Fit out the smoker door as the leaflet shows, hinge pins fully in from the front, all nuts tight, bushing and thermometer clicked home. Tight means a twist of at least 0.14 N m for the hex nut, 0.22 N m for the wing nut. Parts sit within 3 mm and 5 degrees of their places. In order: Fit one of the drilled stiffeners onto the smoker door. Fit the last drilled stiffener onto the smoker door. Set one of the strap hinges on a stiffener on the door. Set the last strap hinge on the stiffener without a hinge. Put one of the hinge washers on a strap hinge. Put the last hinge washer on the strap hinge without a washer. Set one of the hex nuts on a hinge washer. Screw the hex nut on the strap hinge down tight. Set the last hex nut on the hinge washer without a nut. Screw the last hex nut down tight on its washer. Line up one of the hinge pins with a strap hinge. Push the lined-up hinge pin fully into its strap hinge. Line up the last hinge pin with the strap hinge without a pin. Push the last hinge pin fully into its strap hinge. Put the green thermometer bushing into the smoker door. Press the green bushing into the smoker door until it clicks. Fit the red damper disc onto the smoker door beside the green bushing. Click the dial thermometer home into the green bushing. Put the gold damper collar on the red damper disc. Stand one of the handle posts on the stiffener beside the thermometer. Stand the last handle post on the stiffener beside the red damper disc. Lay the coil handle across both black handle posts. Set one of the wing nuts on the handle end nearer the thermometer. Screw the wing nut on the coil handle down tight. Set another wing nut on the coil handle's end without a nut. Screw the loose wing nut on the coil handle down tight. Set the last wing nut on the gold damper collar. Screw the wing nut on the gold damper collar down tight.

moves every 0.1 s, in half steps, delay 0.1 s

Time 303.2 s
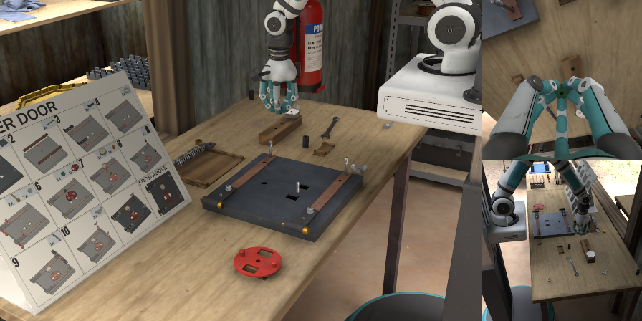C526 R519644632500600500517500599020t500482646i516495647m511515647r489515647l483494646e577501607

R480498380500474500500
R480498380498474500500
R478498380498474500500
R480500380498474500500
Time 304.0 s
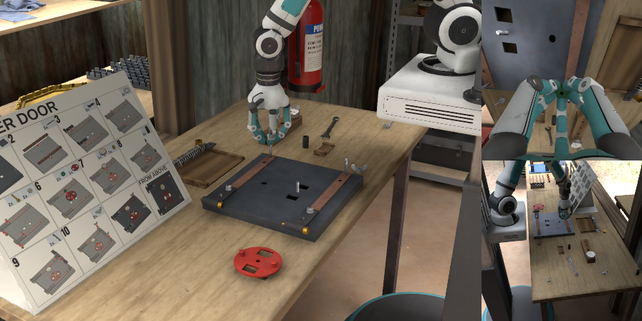C526 R510644579500600501478499597020t500482646i516495646m511515647r489515647l483494646e573501584

R482524402498474500500m491485491l513507493
R489540441498480500500
R498552480498488502500
R502548500
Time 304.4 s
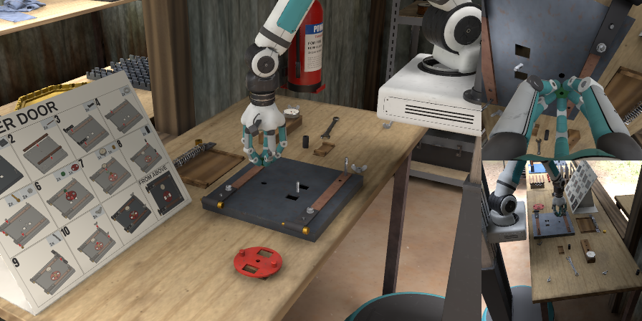C526 R506651562500600501461499592020t500482646i516495646m511515647r489515647l483495646e567506574

R504534504
R502516502
hold
hold
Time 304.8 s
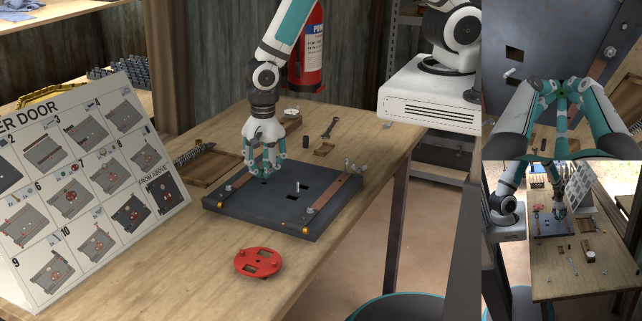C526 R506658562500600500461500592020t500482646i516494646m511515647r489515647l483495647e562510573

hold
Rt500512494i486505492m491486491r508486492l514505492
hold
hold
R504508500506498497500
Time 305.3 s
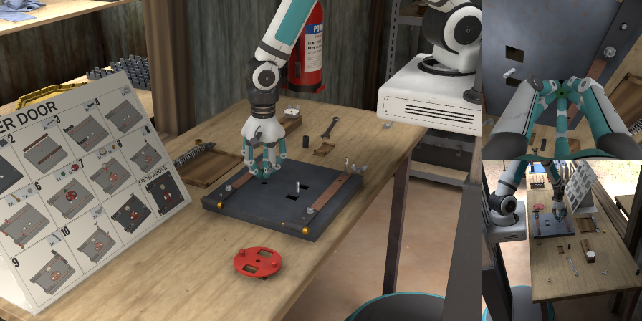C526 R506658562500600500461500592020t500482646i516495646m511515647r489515647l483495646e562510573

R502516498514498495500
R502520496518500496500
R502516498516500497500
R502510500510500499500
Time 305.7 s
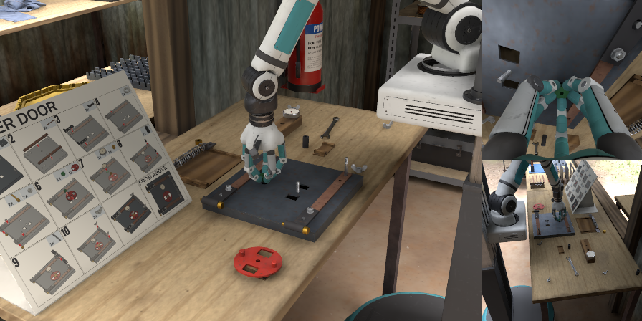C526 R506661562503599510460492591020t500482646i516495646m511515647r489515647l483495646e560513570

R502506500
R502502498
R502500498
R500500496
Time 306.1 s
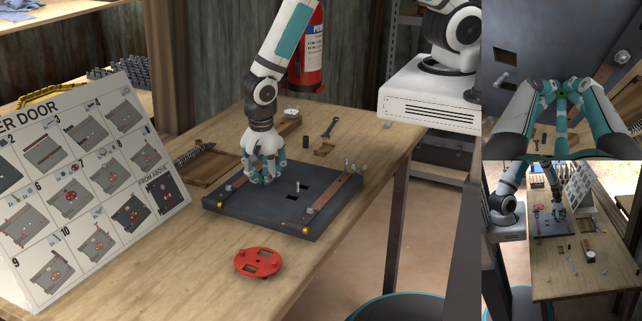C526 R506663562503599513460489591020t500482646i516495646m511515647r489515647l483494646e559515568

R500500496
R502500496
Ri487504493m491485491r509486491l514506492
R502498498492500501500
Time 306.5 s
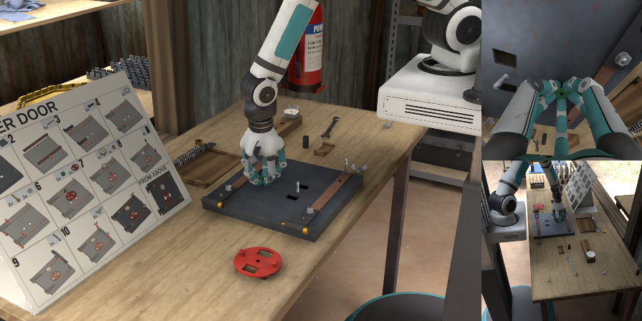C526 R506663561503599514460489591020t500483646i516495646m511515647r488515647l483495647e558515568

R502498500484500505500
R504498504482500504500
R503498506484500505500
R502498504490500503500
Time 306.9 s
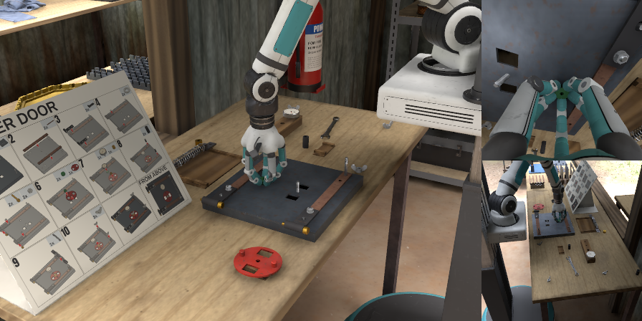C526 R506663562501600503460497592020t500483646i516496646m511516647r489515647l483495646e559514571

R502498504
hold
Rm490485490r510485490
hold
hold
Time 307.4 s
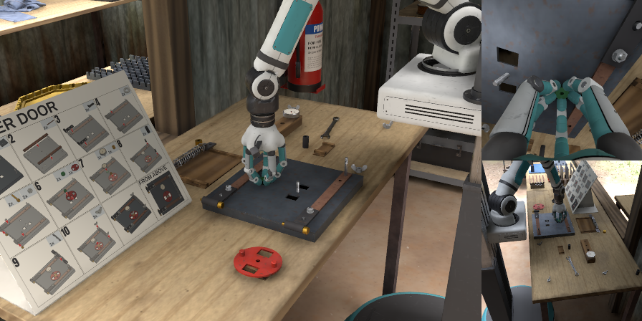C526 R506663562500600500460500592020t500483646i516495647m511515647r489515647l483495646e559514573

Rt500506497i494502497m495492496r505492496l507503497
Rt500501500i500501500m500500501r500500501l500501500
Rt500499500i501500500m500501500r500501500l499500500
Rm501501500r500501500
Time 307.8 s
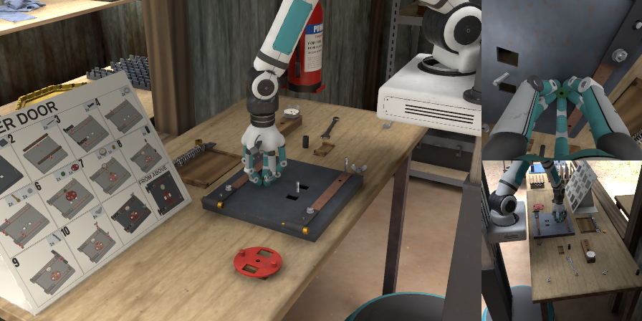C526 R506663562500600500460500592022t500482647i516495647m511516647r488516647l482495647e559514573

R504494500t500499499i500500499r500501499l499500499
R504488500498500502500i501500499m501501499r499501499
R504482502t500495499i505498499m503504499r497504499l495499499
R504478504t500495500i507498500
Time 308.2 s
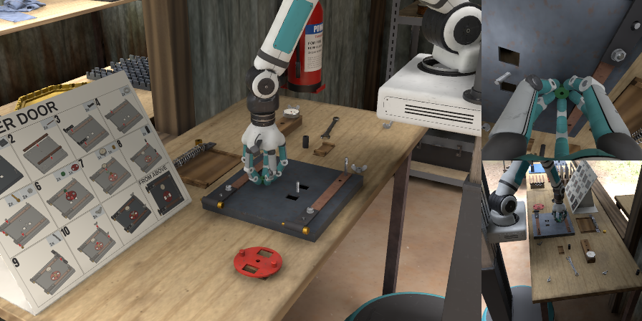C526 R506662562500600500460500592025t500480646i518495647m512517647r488517647l481494647e560513573

R504484502i505498500m502502500r498502500l497498500
hold
hold
hold
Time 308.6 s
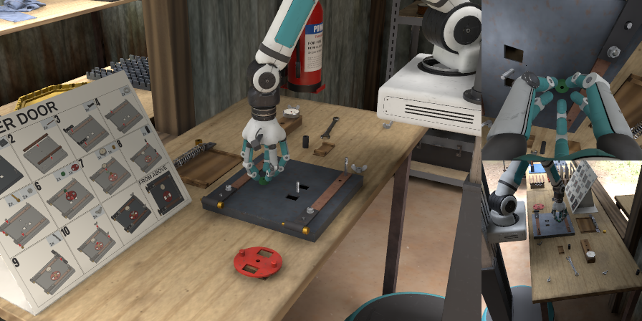C526 R507659562500600499460500592033t500476646i523493646m514520647r485520647l477492646e562511574

R502496502t500502500i497501500m498497500r502497500l502501500
Rt500506500i494502500m496494500r504494500l506502500
Rt500509501i491503501m494492500r506492500l509503501
R502498500t500511500i489503500m493491499r507491499l511504500
R502500500t500504498i493502497m495493496r505493496l507502497
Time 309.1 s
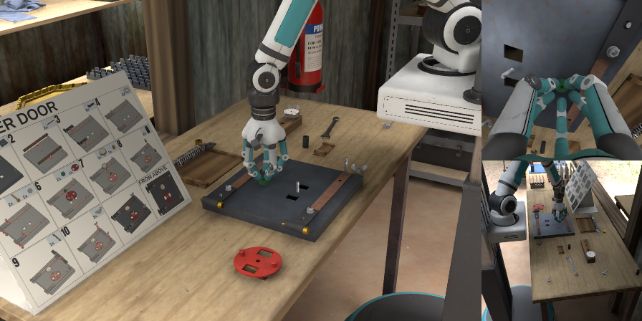C526 R507659562500600499460500592023t500481646i519494647m511516647r488516647l481494647e562511574

R502502500t500519489i474508482m484477482r517477482l526509482
R502506500t500502500i498501500m499499500r501499500l502501500
R502508500t500499501i500501501m500501501r500501501l500501501
R502508500i500501500m501501500r500501500l500501500
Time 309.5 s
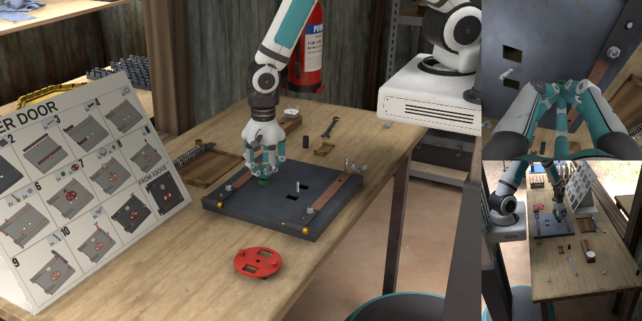C526 R506660562500600500460500592003t500489644i509496644m506507644r494507644l491496644e561511573

R502508500t500500501i500500501m501501501r500501501l500500501
R504510500t500499501i500500501l500500501
R504514500t500515491i479507485m487482486r513482486l521507485
R502518502502502498500t500530476i461512461m476467462r524467462l539512461
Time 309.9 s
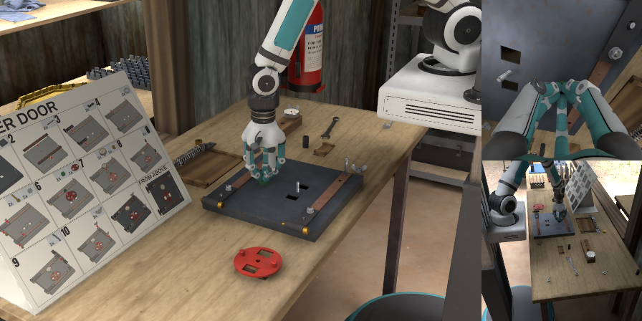C526 R506661562499600499460500592008t500488646i511497646m507510646r493510646l489497646e560512573

R502518502t500536466i456514445m473462445r527462445l544514445
R502516502500500500500t500534468i458514447m474464447r526464447l542514447
Rt500534467i459514446m474464446r526464445l541514446
Rt500534467i459514446l541514446
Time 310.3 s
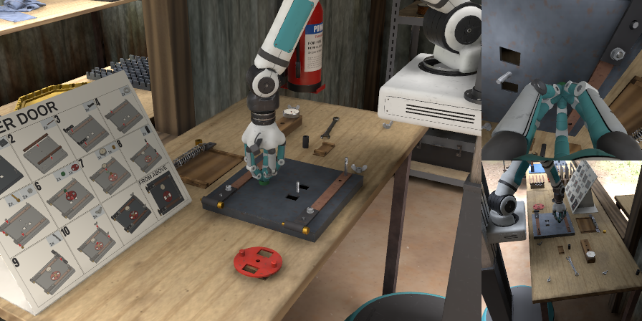C526 R507662562500600500461500592001t500491643i506498643m505506643r495507643l494498643e559513573

Rm474464446
R502512502t500533468i459514447m474465447r526464446l541513447
R502504502t500517485i473509472m483476472r517476471l527509472
R502494502t500485501i505499497m503504497r497503496l495498497
R502486502t500449504i546486504m528538504r472538504l454485504
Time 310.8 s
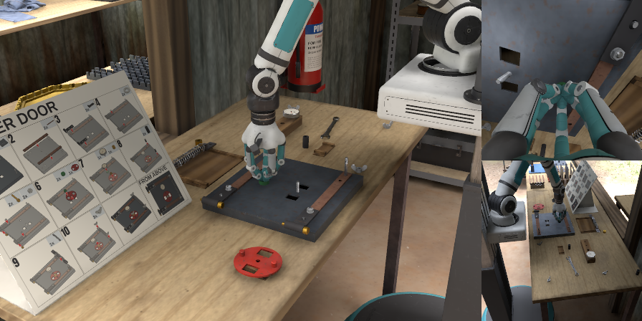C526 R506662562500600500461500592002t500490643i506497643m505506643r495507643l494497643e560513573

R504476500i555484504m533546504r467545504l445483504
R503474492500494500500t500460502
R500476474500488500500t500483499r485521499
R497484440500474500500
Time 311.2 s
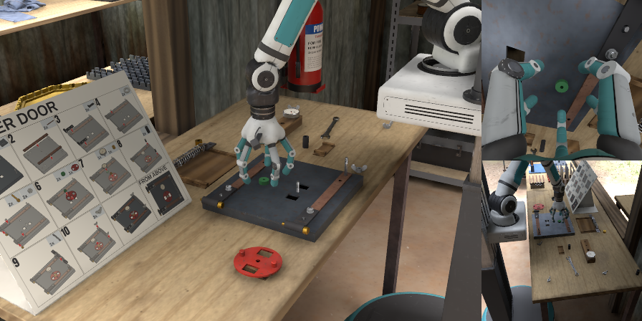C526 R506658561500600500458500591103t500439647i556482647m535548647r465548647l444482647e562510573

R496494409500458500500
R494500387500448500500i501499500
R492500377500444500500
R493498375498442500500
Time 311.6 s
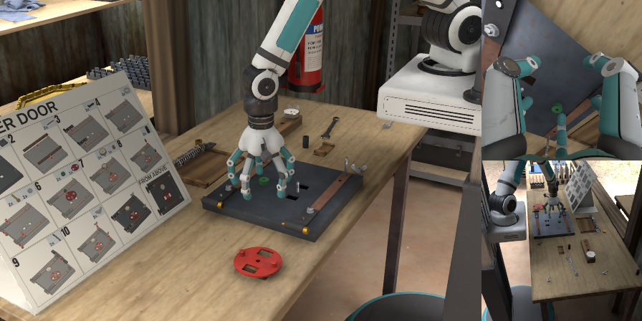C526 R505657540500600501431500573113t500435647i561480646m538552646r462552646l439480646e563512564

R493498375498442500500
R493498375498442502500
R491498375498444502500
R491498377498444500500
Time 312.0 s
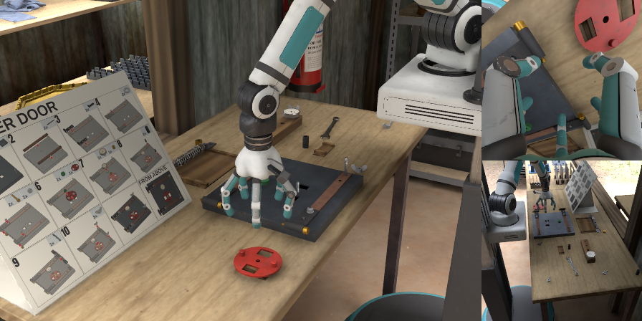C526 R503657512500600500407500536113t500435647i562480646m538552646r462552646l439480646e563519551

R492500383500446500500
R494500403500456500500
R496500427498466500500
R498504454498478500500
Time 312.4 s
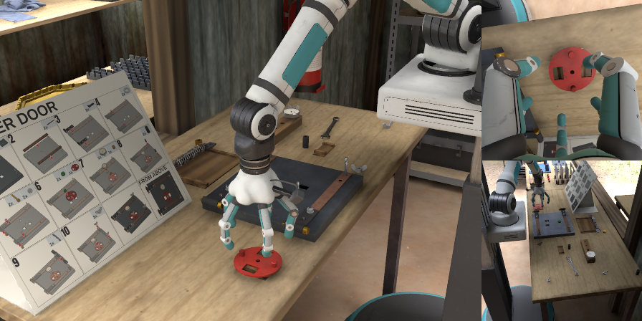C526 R501657489501600501400501500113t500435647i562480646m538552646r462552646l439480646e562528539

R500508474498488502500
R501506490498494502500
hold
hold
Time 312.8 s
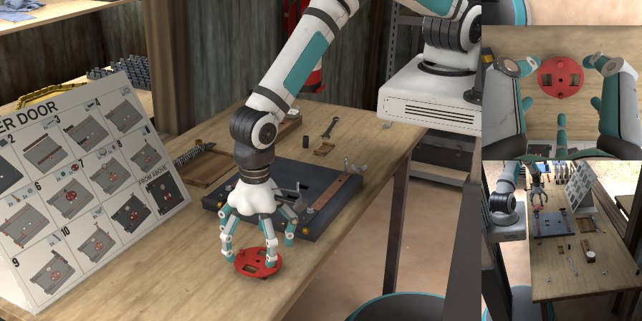C526 R500659483500600500400500491113t500435647i562480646m538552646r462552646l439480646e562532535

hold
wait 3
R506518503
R508536503
R506538501
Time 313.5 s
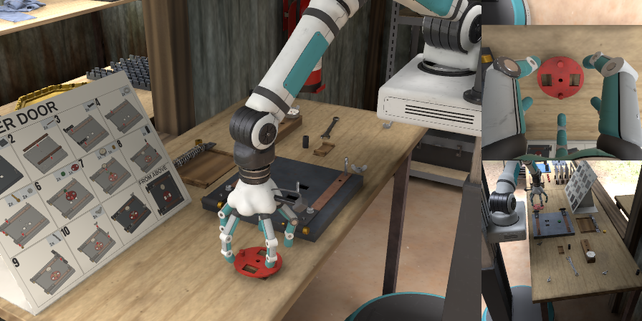C526 R500660484500600500400500492113t500435647i562480646m538552646r462552646l439480646e562533535

R502528500
R502522502500500500500
R502514502
R504506502
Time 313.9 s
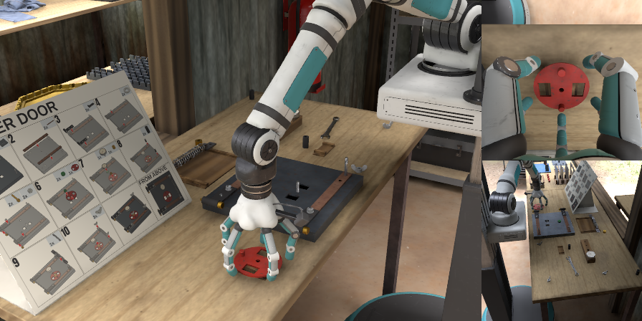C526 R501667484500600500400500492113t500435647i562480646m538552646r462552646l439480646e560537534

hold
R502498500
hold
Rt500502500i498501500m499498500r501498500l502501500
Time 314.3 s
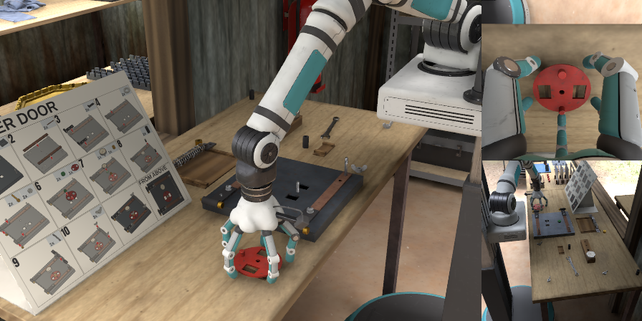C526 R501668484500600500400500492113t500435647i562480646m538552646r462552646l439480646e560538533

Rt500505500i495502500m497495500r503496500l505502500
hold
Ri495502500m497496500r503496500l505502500
Ri495502500m496496500r503496500l505502500
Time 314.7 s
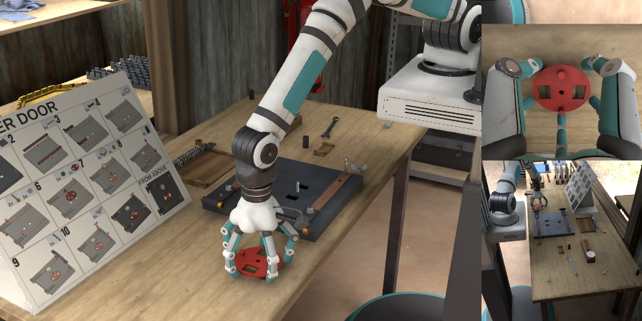C526 R501668484500600500400500492105t500439647i558481646m536548646r464549646l443481646e560538533

Rt500503500i495502500m497496500r503496500l505502500
Rt500504500i495501500m497496500r503496500l505502500
Rt500505500i499500500m500500501r503496500l500500501
Rt500505500r500500501
Rt500502500i496501500m497497500r502497500l504501500
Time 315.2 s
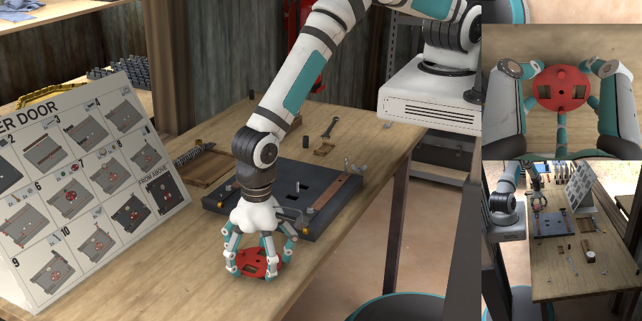C526 R501668484500600500400500492098t500444647i554482646m534546647r466546647l445482647e560538533

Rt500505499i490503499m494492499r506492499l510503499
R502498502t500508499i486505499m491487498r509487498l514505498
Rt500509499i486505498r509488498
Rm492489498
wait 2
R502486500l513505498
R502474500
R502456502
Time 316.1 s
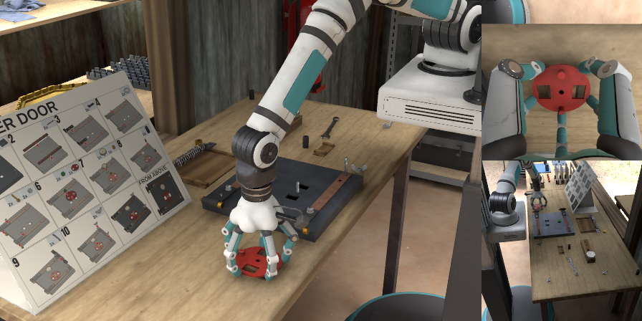C526 R501668484500600500400500492095t500444647i552483647m532544647r467545647l447483647e560537534

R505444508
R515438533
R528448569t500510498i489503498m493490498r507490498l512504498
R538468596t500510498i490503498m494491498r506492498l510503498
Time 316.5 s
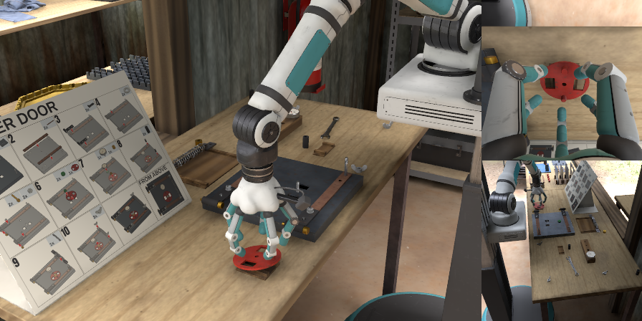C526 R502657487500600500400500492074t500452646i541487645m526535645r475535645l458487645e563529537

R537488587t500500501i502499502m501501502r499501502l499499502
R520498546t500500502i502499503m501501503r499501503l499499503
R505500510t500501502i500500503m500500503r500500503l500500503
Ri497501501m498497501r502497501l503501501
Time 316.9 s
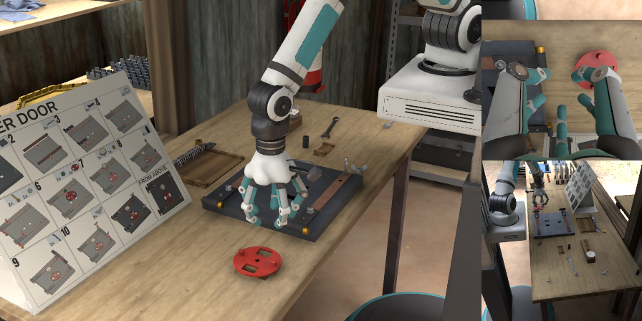C526 R509653503500600499400500492066t500456646i538488646m523532646r477532646l462488646e567518545

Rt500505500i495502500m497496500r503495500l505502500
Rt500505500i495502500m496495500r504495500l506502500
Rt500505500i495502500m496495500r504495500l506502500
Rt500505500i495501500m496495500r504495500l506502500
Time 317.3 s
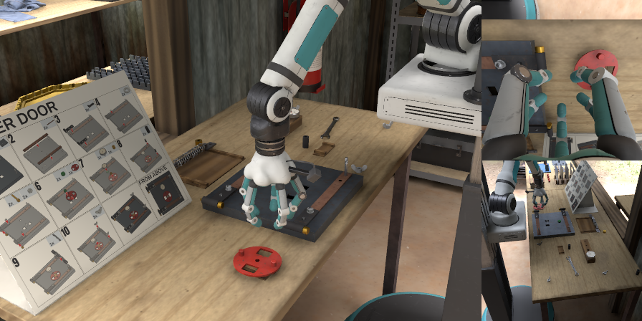C526 R508653502500600500400500492056t500462647i534489647m521528647r480528647l466489647e567518545

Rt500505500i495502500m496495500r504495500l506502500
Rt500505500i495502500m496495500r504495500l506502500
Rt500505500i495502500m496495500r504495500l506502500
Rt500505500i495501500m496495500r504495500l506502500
